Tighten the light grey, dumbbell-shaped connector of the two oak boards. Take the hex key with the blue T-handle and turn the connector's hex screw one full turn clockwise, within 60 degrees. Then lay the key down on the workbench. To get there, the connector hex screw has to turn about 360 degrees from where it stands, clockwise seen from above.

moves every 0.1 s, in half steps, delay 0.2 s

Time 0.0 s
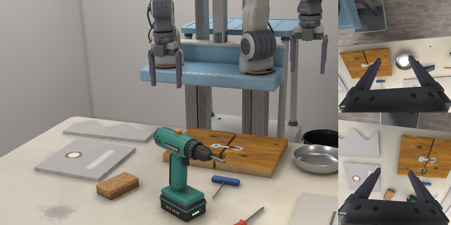C519 R492612636500600500591500459080e492514702 L605603628500600500591500459080e577510689

hold
R502498500500496500500 L495502495500496500500
R504498499498488500500 L486508488500492500500
R513494499495470497500 L470520472500480500500
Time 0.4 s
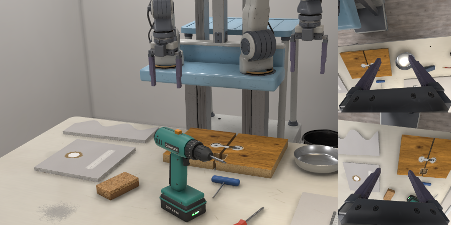C519 R492612636500600500592500460080e492514702 L604603628500600500592500460080e577510689

R519490499493450496470 L454532455500468500470
R528486497488430497500 L432544435500454500500
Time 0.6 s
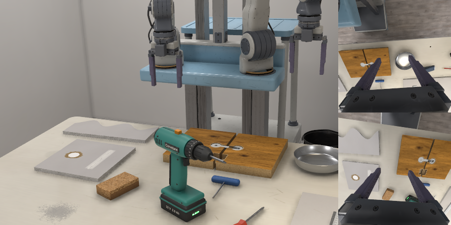C519 R493612636500600499593500464080e492514702 L603603626500600500593500462080e577510689

R534484496485412496500 L416554418500442500500
R540482498482402497500 L404560409500434500500
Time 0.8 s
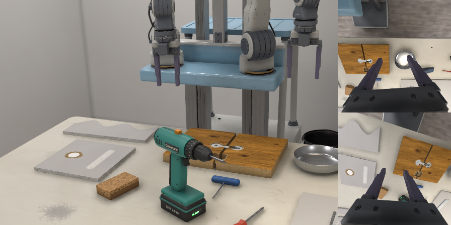C519 R495611636502600497598497480050e492514703 L599607622500600500596500473057e578510686

R540478496480396499500 L399564404498432501500
R542478496479396503500 L397566401498430501500
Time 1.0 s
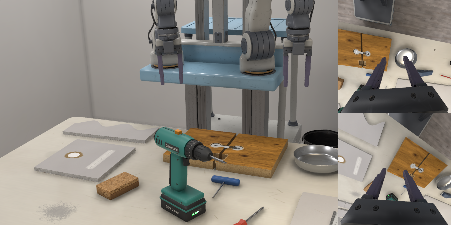C519 R499609636505600492599496515050e493513707 L589613612501600501600499496050e579512674

R542478496476394504500 L398566399498430501500
R542480496476396506500 L398566399498430501500
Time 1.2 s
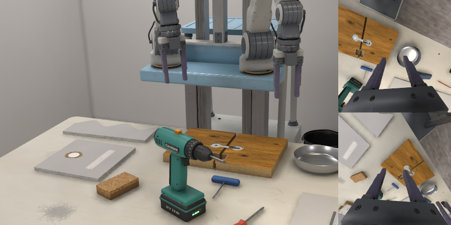C519 R502607636508599487589498546050e493512710 L580619604501600501599499517050e577514664

R540478496473396510500 L397566401498430501500
R540478496470396511500 L397566401498428501500
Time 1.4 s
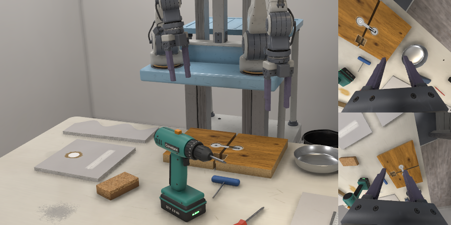C519 R506605635512598483569504572050e493511712 L571625595501600500593499538050e574519654

R540478498470396513500 L397566401500428502500
R542480498469398515500 L401566402500432502500
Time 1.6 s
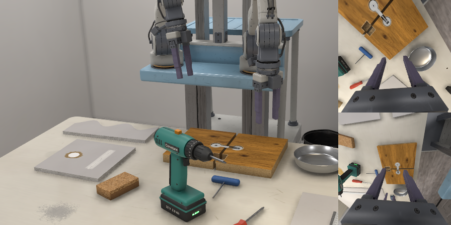C519 R510603635514597478543513589050e493511715 L562631586500600500582499557050e570524645

R542478496466400518500 L406564408500436500500
R540480498466406518500 L419564421498444500500
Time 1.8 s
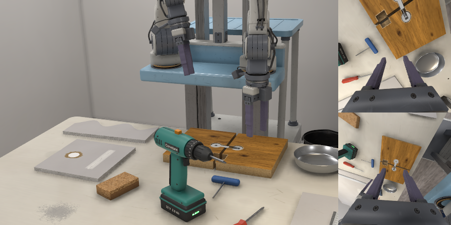C519 R514601635518595475512523596050e493511717 L553637577500600501568499573050e565532636

R535480499468414519500 L435564438498456501500
R529484499475430516500 L459556458498470501500
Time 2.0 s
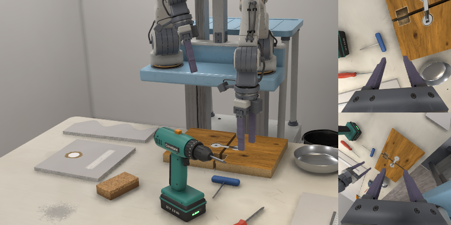C519 R516600634520594471489531594050e493510719 L547641571501600501557499582050e563536633

R521488497480448513500 L479544476498484501500
R513494499488468507500 L492528490
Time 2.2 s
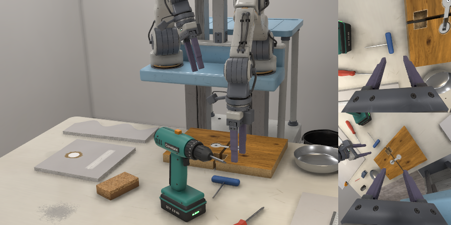C519 R520598634523592467459540582050e493510722 L541648565500600501544499590050e558546625

hold
R502498500 L499504498
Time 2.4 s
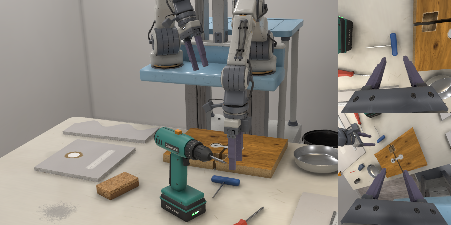C519 R521597634524591466450541576050e493510722 L540651564500600500542500591050e557548625

hold
R500500500500500500500
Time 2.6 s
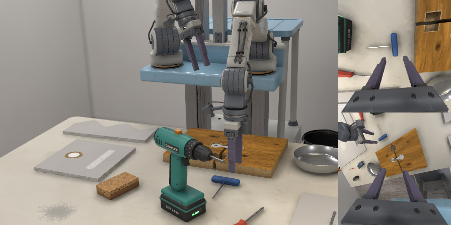C519 R522597634525591466447542573050e493510722 L539652564500600500542500591050e557549624

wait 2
L500502502
L499506504
L497512505
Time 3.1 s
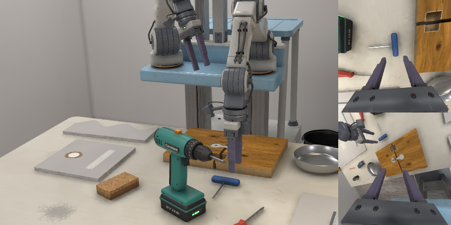C519 R522597634525591466447542573050e493510722 L539652564500600500542500591050e557549624

L497516505
L497524505500502500500
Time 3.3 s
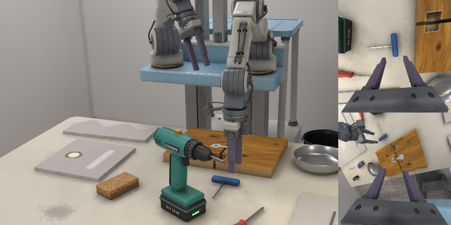C519 R522597634525591466447542573050e493510722 L539652564500600500542500591050e557549624

L499534504
L500546502
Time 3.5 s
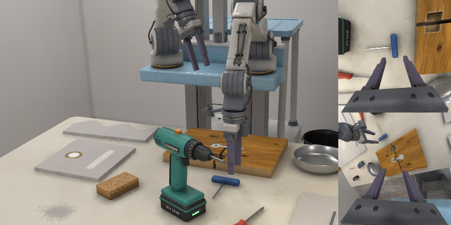C519 R522597634525591466447542573050e493510722 L539654565500600500542500591050e556550624

L500554502
L500548500
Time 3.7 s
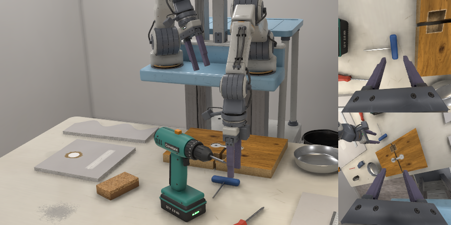C519 R522597634525591466447542573050e493510722 L539658565500600500542500591050e556552622

L500536500
hold
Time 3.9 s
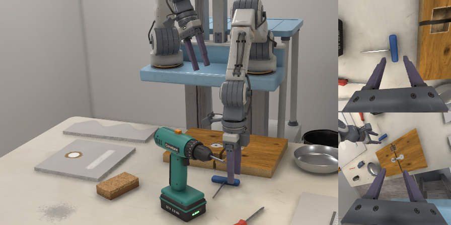C519 R522597634525591466447542573050e493510722 L539663565500600500542500591050e555555621

hold
L500500500
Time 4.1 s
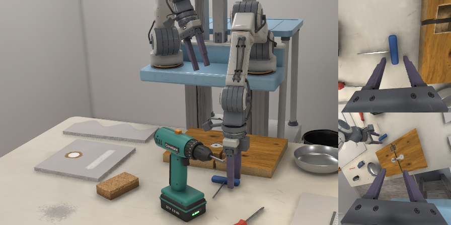C519 R522597634525591466447542573050e493510722 L539665565500600500542500591050e555556621

L500500500500500500460
L500500500500500500460
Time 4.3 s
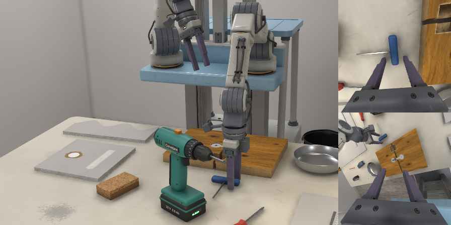C519 R522597634525591466447542573050e493510722 L539665565500600500542500591050e555556620

L500500500500500500460
L500500500500500500479
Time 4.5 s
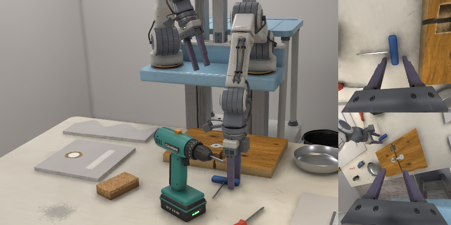C519 R522597634525591466447542573050e493510722 L539665565500600500542500591021e555556620

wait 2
L500488500
L500474502
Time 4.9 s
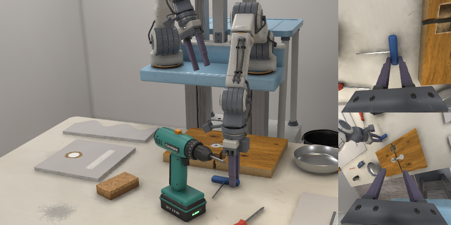C519 R522597634525591466447542573050e493510722 L539665565500600500542500591021e555556620

L500446508504496501500
L499422518510492501500
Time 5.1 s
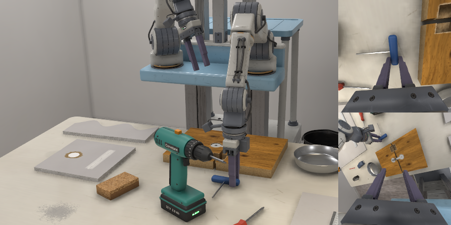C519 R522597634525591466447542573050e493510722 L539665565500600500542500591021e555556620

L497406543520480503500
L496404571534468505500
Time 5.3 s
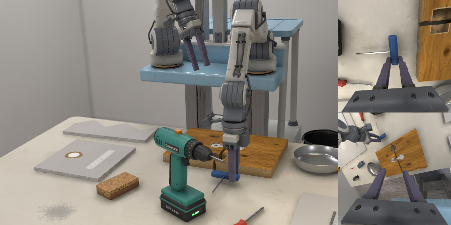C519 R522597634525591466447542573050e493510722 L539660566500600501541499591021e556554622

L495414608550452507500
L492424634564442508500
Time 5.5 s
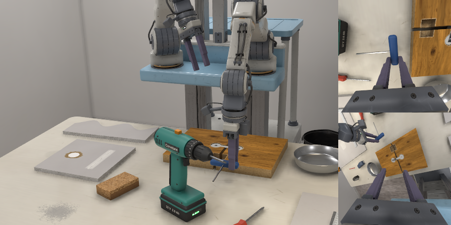C519 R522597634525591466447542573050e493510722 L538649572498599510533491594021e557547625

R502504499 L487430654574436509500
R503514495 L486432659580434510500
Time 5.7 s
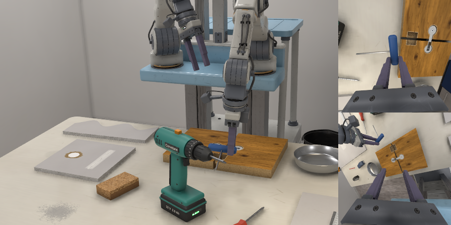C519 R522597634525591466447542573050e493510722 L538643580494597522521480596021e558545626

R509530488 L483430661584434509500
R513546483 L485430655586436510500
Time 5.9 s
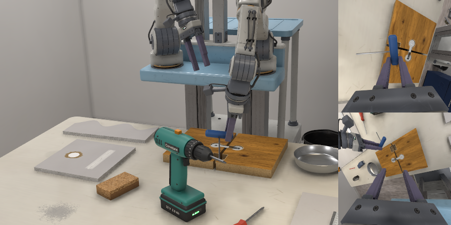C519 R522597634525591466447542573050e493510722 L537637593485590541503459591021e560542628

R516558477 L484432641580444510500
R516564477 L486440620572452510500
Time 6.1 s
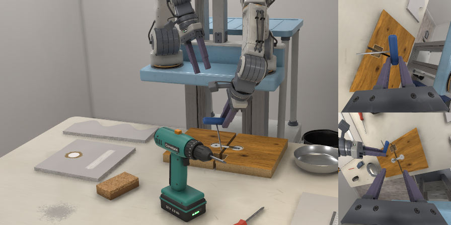C519 R523601632525591466447542573050e494510718 L535630611469573561485433572021e565539629

R515554481 L489454590554464508500
R510538486 L492468562538476506500
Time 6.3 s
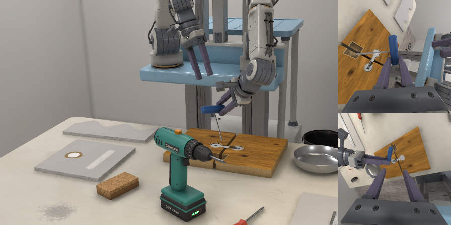C519 R525607630525591466447542573050e495511713 L533624622456556570477418552021e568537630

R506520493 L496482532522488504500
L498492514
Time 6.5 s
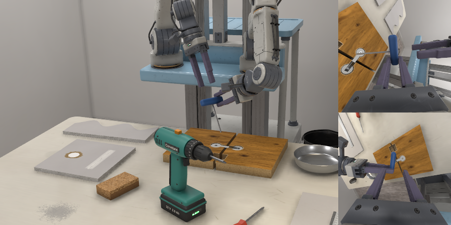C519 R526611629525591466447542573050e496512710 L533621629449546572475411539021e570537631

hold
hold
